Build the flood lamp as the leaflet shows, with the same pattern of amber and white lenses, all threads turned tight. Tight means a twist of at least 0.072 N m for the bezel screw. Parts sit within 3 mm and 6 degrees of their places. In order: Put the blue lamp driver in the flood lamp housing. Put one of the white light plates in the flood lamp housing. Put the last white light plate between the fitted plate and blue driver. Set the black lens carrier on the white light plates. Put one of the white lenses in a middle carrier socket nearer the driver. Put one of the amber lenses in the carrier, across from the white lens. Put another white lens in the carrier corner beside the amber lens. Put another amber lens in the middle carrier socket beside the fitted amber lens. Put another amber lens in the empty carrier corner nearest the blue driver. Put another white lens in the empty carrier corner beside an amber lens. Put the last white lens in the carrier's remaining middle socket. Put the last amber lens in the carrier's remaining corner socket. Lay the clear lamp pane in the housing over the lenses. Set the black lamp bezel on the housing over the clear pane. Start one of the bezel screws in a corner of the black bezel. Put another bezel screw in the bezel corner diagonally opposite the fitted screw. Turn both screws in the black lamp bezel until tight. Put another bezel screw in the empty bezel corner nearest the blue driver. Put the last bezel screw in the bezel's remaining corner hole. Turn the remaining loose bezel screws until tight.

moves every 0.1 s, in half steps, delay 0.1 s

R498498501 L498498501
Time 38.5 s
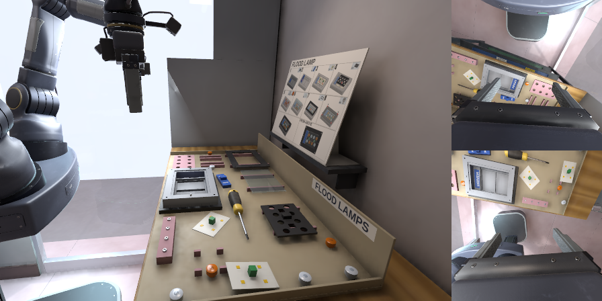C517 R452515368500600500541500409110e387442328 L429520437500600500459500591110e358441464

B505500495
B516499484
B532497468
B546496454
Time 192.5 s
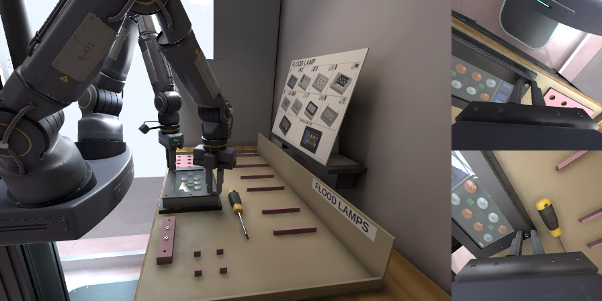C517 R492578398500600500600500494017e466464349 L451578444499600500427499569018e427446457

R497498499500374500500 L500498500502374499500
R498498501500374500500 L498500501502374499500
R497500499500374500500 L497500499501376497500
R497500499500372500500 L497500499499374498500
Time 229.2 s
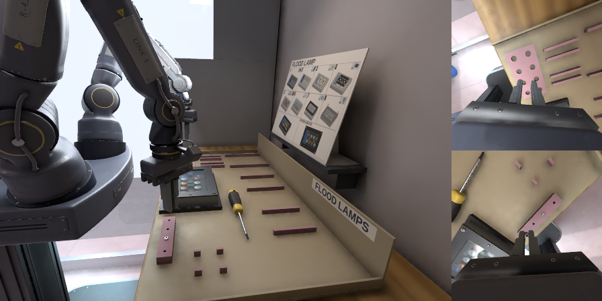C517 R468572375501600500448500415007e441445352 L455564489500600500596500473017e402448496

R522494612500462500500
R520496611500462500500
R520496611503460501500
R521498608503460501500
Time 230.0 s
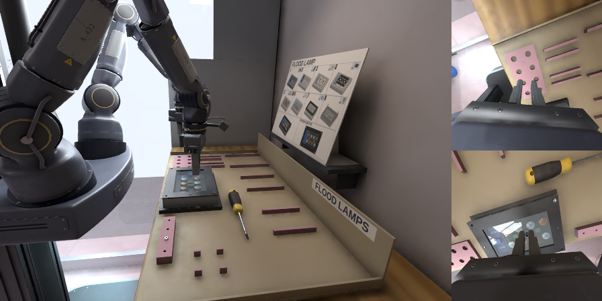C517 R478571421500600499502499400007e454456376 L455564489500600500596500473017e402448496

R520498606502462499500
R517500595502464499500
R516504580502470499500
R511510554502480499500
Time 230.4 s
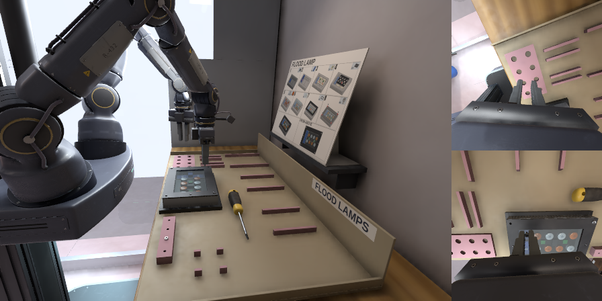C517 R483571442500600500527500404007e458464387 L455564489500600500596500473017e402448496

R506516530499490498500
R502512510499496498500
hold
hold
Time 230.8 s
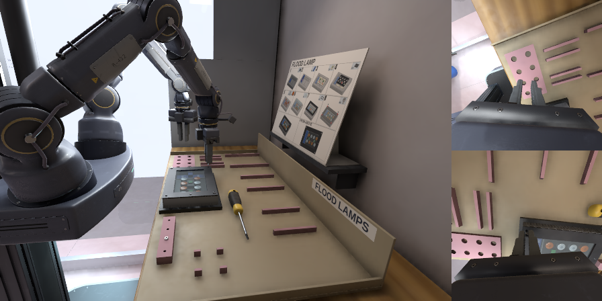C517 R484573449500600499534499406007e459468391 L455564489500600500596500473017e402448496

hold
hold
hold
R497498497
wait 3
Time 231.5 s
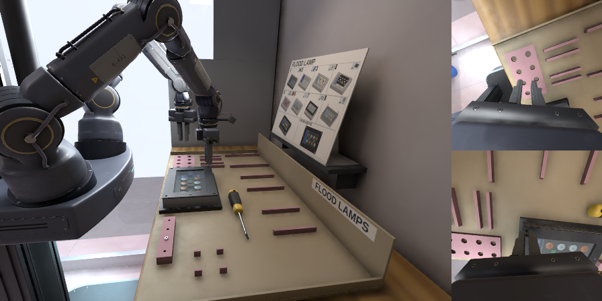C517 R484573448500600500534499406007e459467391 L455564489500600500596500473017e402448496

hold
R499502498
R499506498
R499506498
R499506498
R497506499e508506499
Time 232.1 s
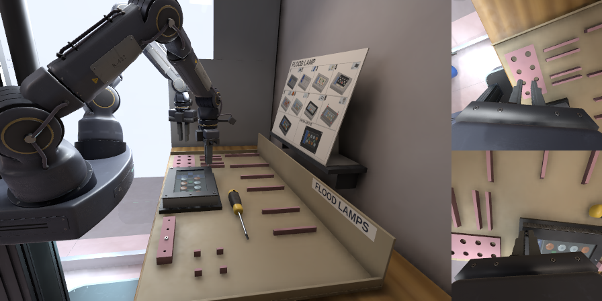C517 R484575448500600500534499406007e460468392 L455564489500600500596500473017e402448496

R497508497
R498508496
R498506496
R499504498
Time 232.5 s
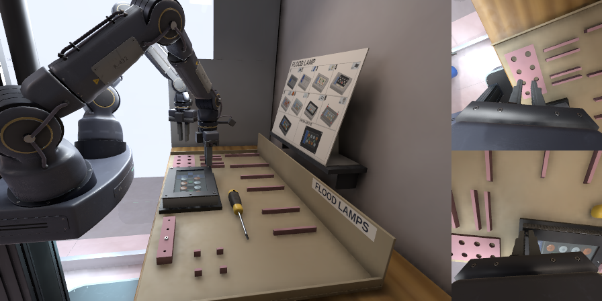C517 R484576448501600500534499406007e461469392 L455564489500600500596500473017e402448496

R499502498500500500510
hold
R497500497
R499498498
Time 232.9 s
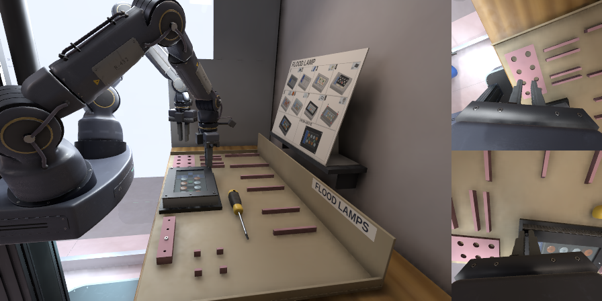C517 R484577449500600500534499406010e461469392 L455564489500600500596500473017e402448496

hold
hold
hold
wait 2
R498480494500498500500 L501490493500486500500
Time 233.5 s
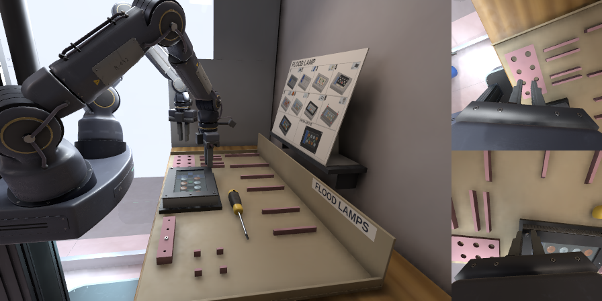C517 R484577449500600500534499406017e461470392 L455564489500600500596500473017e402448496

R497464486500494500503 L506482489500466500503
R491462456500480500500 L511484480500438500500
R487472425500462500500 L516494472500412500500
R483486401500450500500 L522500465500392500500
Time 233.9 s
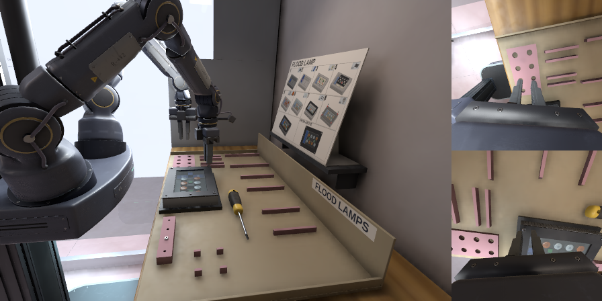C517 R483571443500600499543499410019e460463384 L457562487500600500600500505020e404447494

R480500389500446500500 L524504464502384499500
R479508385500442500500 L526506463500380500500
R479510385500442500500 L524508464500380500500
R480510387500444500500 L522508465500384500500
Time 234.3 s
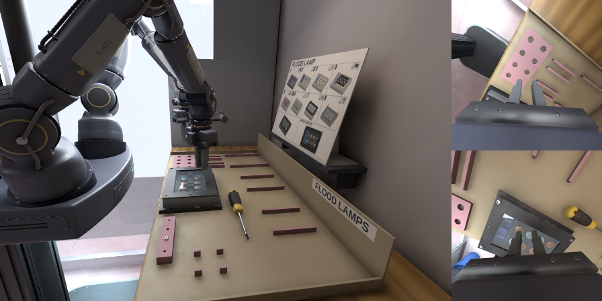C517 R479572418501600500578499437020e459457366 L463564479500600500557500582020e411447491

R479510385498442501500 L524508464500382500500
R480510387498442501500 L524506464500382500500
R480510387498444501500 L524508464500382500500
R480508387500444500500 L524508464500382500500
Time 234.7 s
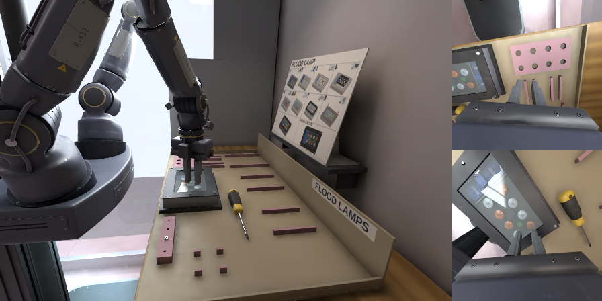C517 R475574398501600500595499469020e456455349 L467565472500600500487500599020e418447485

R480508389500444500500 L522508465500382500500
R480510389500442500500 L522508465500382500500
R479510390498442501500 L525508466502382499500
R479510392498444501500 L525508466502380499500
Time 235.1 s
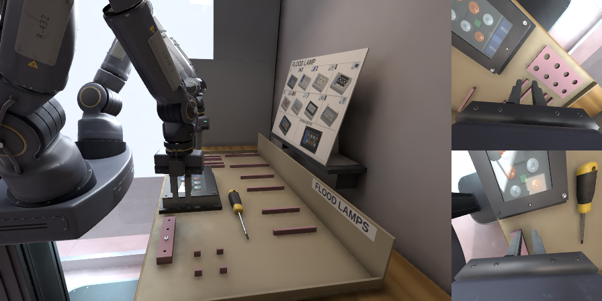C517 R471576375500600501600500509020e448453333 L472567465499600500418500557020e426448476

R482512404498450501500 L524508464499382498500
R487516432500464500500 L523508467499384498500e525504451
R491518458500478500500 L524508469500384500500e526506446
R496512480 L523508467500380500500e524508438
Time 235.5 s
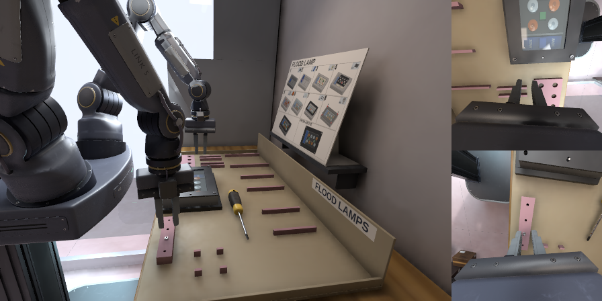C517 R468579357500600501592500539020e443453324 L478569458500600500403500477020e431448465

R498504494 L523508467500384500500e523508434
L520510470500390500500e521510435
L520512470500398500500e520514423
L514514477502424499500e515516425
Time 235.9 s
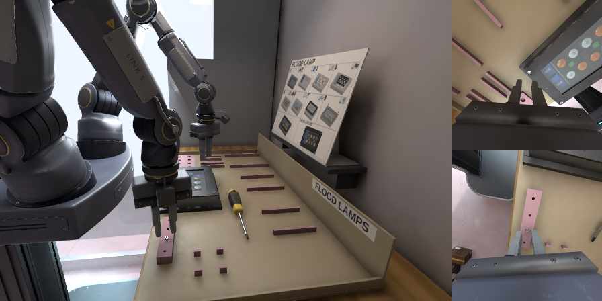C517 R467580356500600500591500541020e444454324 L482571451499600500450499414020e435451450

L511512485501448497500e511516437
L502508495499474498500e508510467
Re502504495 Le504504490
hold
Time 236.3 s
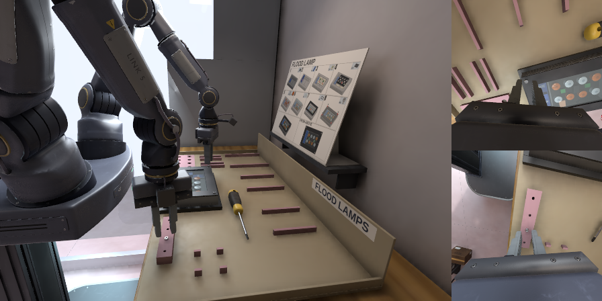C517 R467580356500600500591500541020e444454324 L484573448500600500480500402020e437453442

R498500501500498500500
R498498501
hold
L498500501
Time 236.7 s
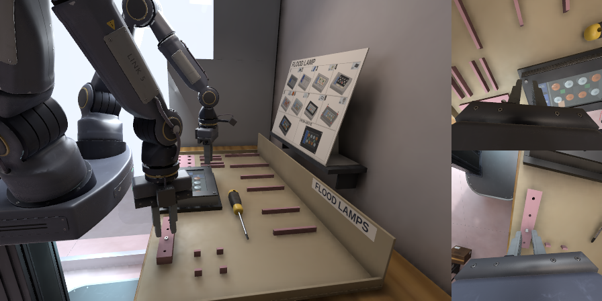C517 R468580356500600500591500542020e444454323 L484573448500600500480500402020e437453442

R498504501 L498504501
R498510501 L498508501
R498514501 L499514503e511512485
R499516503 L499518503
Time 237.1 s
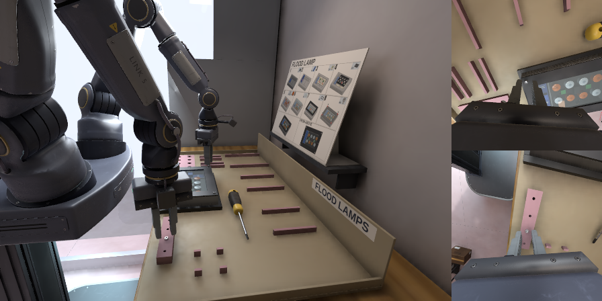C517 R467582356500600500591500542020e446455324 L484575448500600500480500402020e438454441

R499514503 L498514501
R498510501 L496510502
R498504501
L498502501
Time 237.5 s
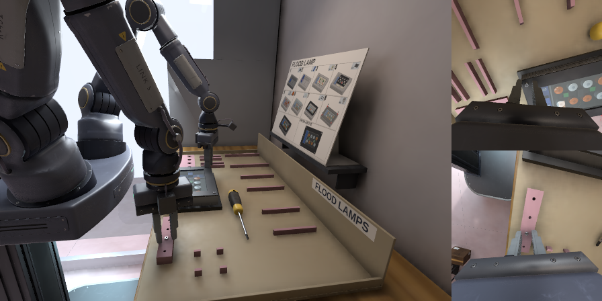C517 R468584356500600500591500542020e448457324 L484578449500600500480500402020e439455440

hold
R498498501500502500480 L498500501500500500480
hold
R498500501
hold
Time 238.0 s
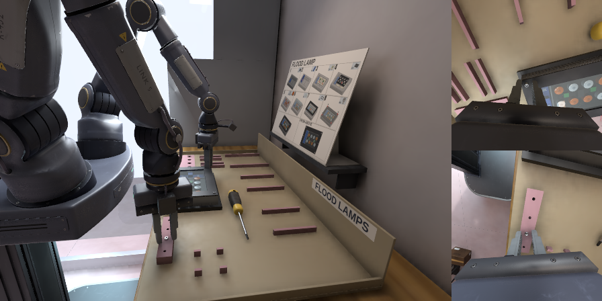C517 R468584356500600500591500541016e449457324 L484578449500600500480500402020e440455440

hold
hold
hold
hold
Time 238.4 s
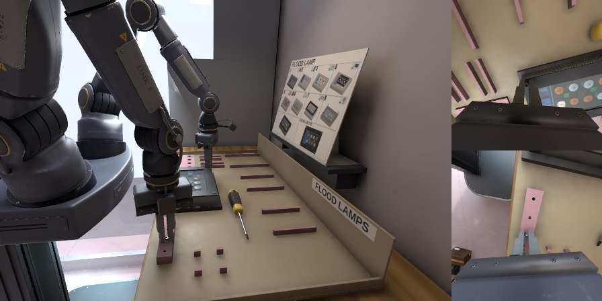C517 R468584356500600500591500541007e449457325 L484578449500600500480500402008e440455440

R498484501
R497468503499496498500
R495450513499484498500
R492442527500466500500
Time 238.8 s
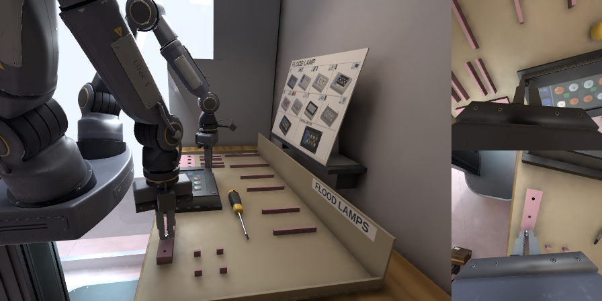C517 R467580356500600500590500543007e443453324 L484578449500600500480500402008e440455440

R486450551498436501500
R480466573500408500500
R477482585500392500500
R477490587501388502500
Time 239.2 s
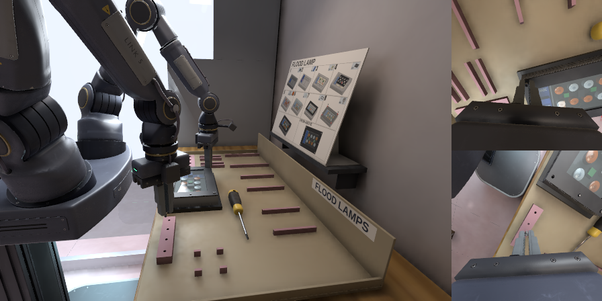C517 R464571370501600500550500587007e442452326 L484578449500600500480500402008e440455440

R478496584501392502500
R479498580500396500500
R480500573500406500500
R484502561500422500500
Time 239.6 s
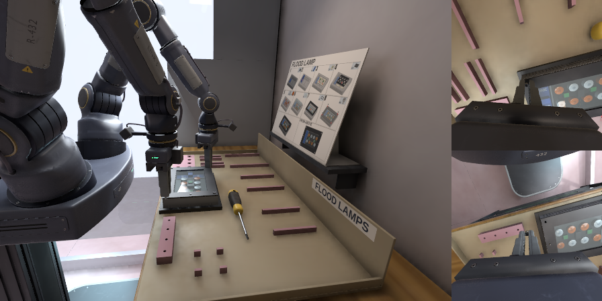C517 R461571385500600499486501599007e453457332 L484578449500600500480500402008e440455440

R488510544502446499500
R493516525502470499500
R496514510500486500500e522518506
R497506503500496500500e513510499
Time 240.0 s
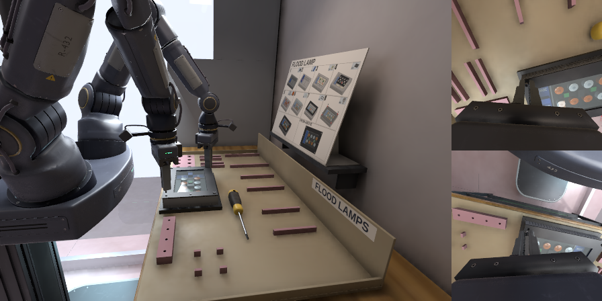C517 R459573393500600500453500588007e460461336 L484578449500600500480500402008e439455440

hold
hold
hold
hold
R498498501
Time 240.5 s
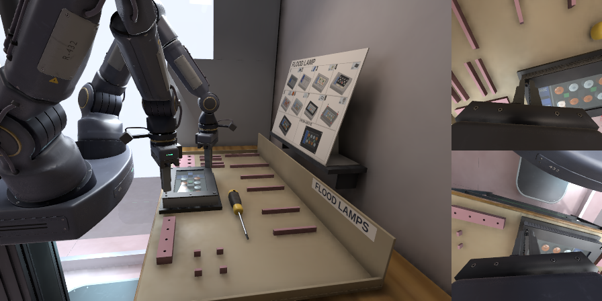C517 R459573393500600500452500588007e460461336 L484578449500600500480500402008e440455440

hold
R499500503
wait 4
R496504502
R496506502
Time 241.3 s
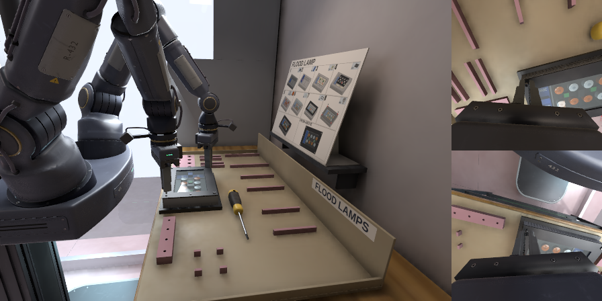C517 R459574393500600500452500588007e461461337 L484578449500600500480500402008e440455440

R498508501
R498506501
R498506501
R497506499
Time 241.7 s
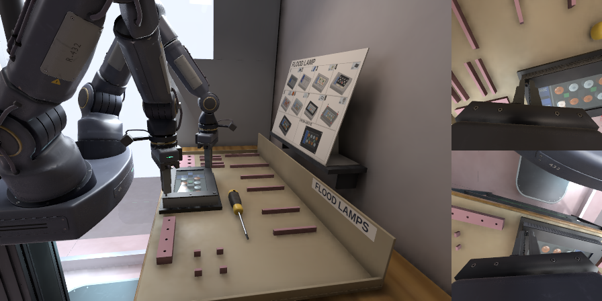C517 R459575393500600500452500588007e462462338 L484578449500600500480500402008e440455440

R497508499
R498508501
hold
R498498501
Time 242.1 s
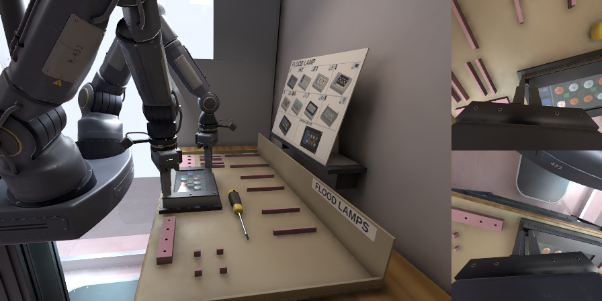C517 R459577393500600500452500588007e463463338 L484578449500600500480500402008e440455440

hold
hold
hold
hold
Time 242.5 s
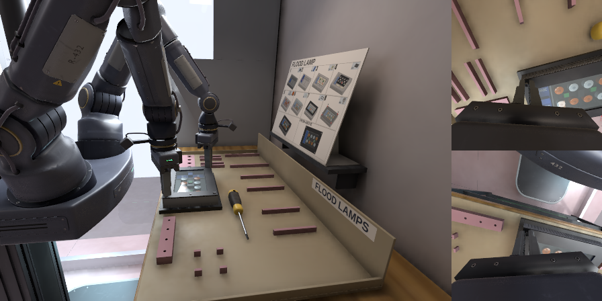C517 R459577393500600500452500588007e463463338 L484578449500600500480500402008e440455440

hold
R498500501500524500500 L498498501500524500500
R498500501500552500500 L498498501500552500500
R498500501500586500500 L498498501500586500500
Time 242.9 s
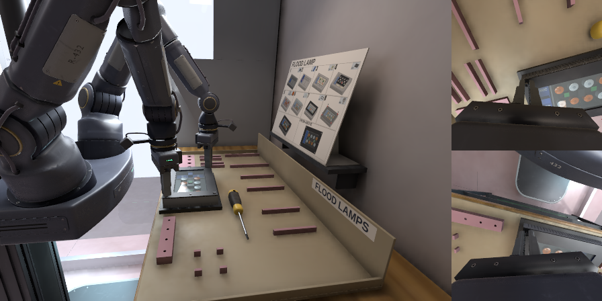C517 R459577393500600500462500593007e462462339 L484578449500600500469500405008e440455442

R498500501499610498500 L498500501500610500500
R498500501499622498500 L498500501500622500500
R498500501500624500500 L498498501500624500500
R498500501500624500500 L498500501498624501500
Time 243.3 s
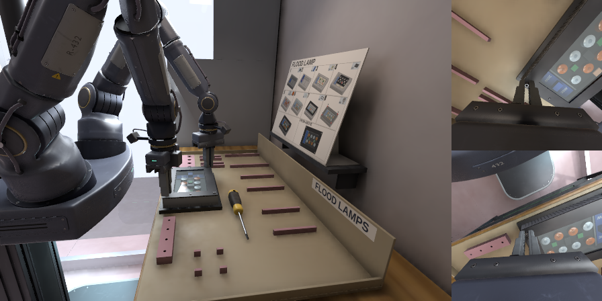C517 R459577393501600499538500592007e459458344 L484578449500600500411500455008e441454451

R497500499500624500500 L497500499498624501500
R496500502500626500500 L497498499500624500500e505506559
R496500502500626500500 L497498499500624500500
R496500502500626500500 L497498499498626501500
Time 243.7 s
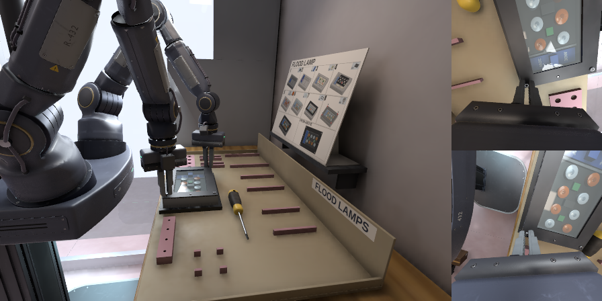C517 R459577393500600499596500529007e454453350 L484578449500600501408500540008e441455463

R496500502502626499500 L497498499498626501500
R496500502500626500500e482486529 L497498499500626500500
R496500502500624500500 L498498501500624500500
R496500502500628500500 L498498501500626500500
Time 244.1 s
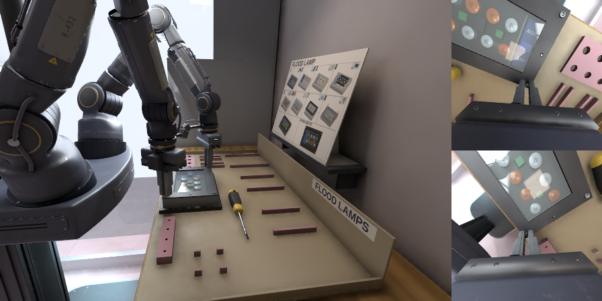C517 R459577393500600500583500444007e450450356 L484578449500600500474500596008e442457472

R497500503500628500500 L498498501500626500500
R497500503500624500500 L498500501500624500500
R497500503500626500500 L498500501500626500500
R497500503500626500500 L498498501500626500500
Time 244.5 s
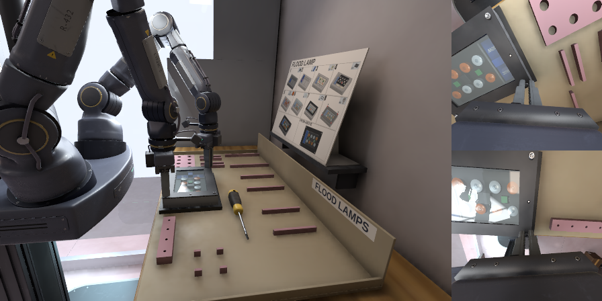C517 R459577393500600500507500400007e445447364 L484578449500600500559500581008e443461481

R499500503499624498500e479494534 L498498501500624500500
R499500503501624497500 L498498501500626500500
R499500503502626499500 L498500501500626500500
R499500503502626499500 L498498501500626500500
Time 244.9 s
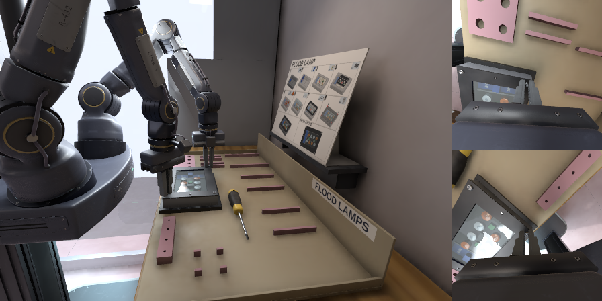C517 R459577393500600500427500431007e440446371 L484578449500600500600500505008e444465488

R499500503500628500500 L498498501500628500500
R499500503500626500500 L498498501500628500500
R501500502500622500510 L498498501500622500510
R501500502499600498500 L498498501500600500509e503526529
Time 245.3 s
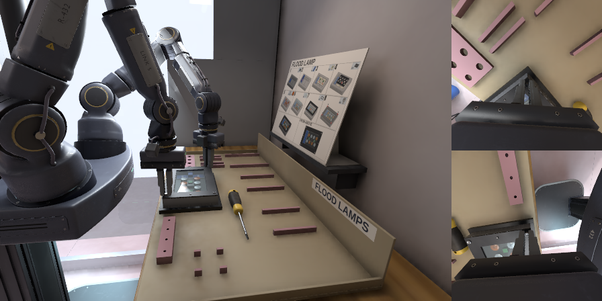C517 R459577393500600500403500524007e435445379 L484578449500600500558500419008e444470494

R499500503499570498500 L498498501500570500500
R498500501502516499500 L498498501500516500500
R498500501502464499500 L498498501500464500500
R497502497500416500500 L498500496500416500500
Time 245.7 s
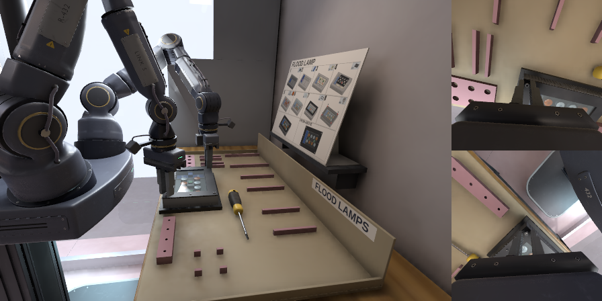C517 R459577394500600500412500547017e433445381 L484578449500600500537500407017e444472496

R497500499498388501500e529502464 L497500497500388500500
R497500499498378501500 L497498499500378500500
R499500498500376500500 L497498499500376500500
R497500497501376502500 L499498498500376500500
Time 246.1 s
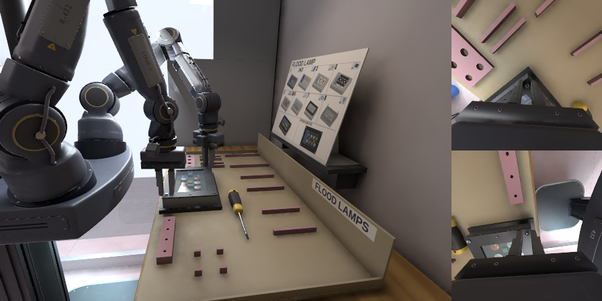C517 R459578394501600499408500460017e439446374 L484578449500600500596500471017e444467490

R497500497501376502500 L499498498500374500500
R499500498500376500500 L499498498500374500500
R497500499500376500500 L497498499501374502500
R497500499500376500500 L498498501500376500500
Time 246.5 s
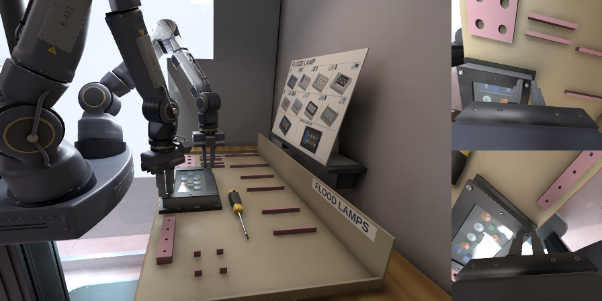C517 R459578393500600500463500407017e444447366 L484578449500600500588500547017e443462482

R497500499500374500500 L498498501500376500500e499486466
R500500500500374500500 L497498499500374500500
R500498500500376500500 L497500499500376500500
R498498501500376500500 L497500499500374500500
